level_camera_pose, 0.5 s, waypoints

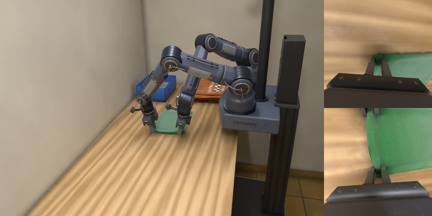R 59 791 1410, -14 96 25, 28 -21 94, 18. L -90 792 1447, 16 97 16, 28 -20 94, 18. Base. Camera 809, -2 41 91, 100 5 0
R515698602486596525528479594018 L478698612516597516528480594018 B500500500

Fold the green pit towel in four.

R515698604487594530527474593006 L478699613518596522527474593007
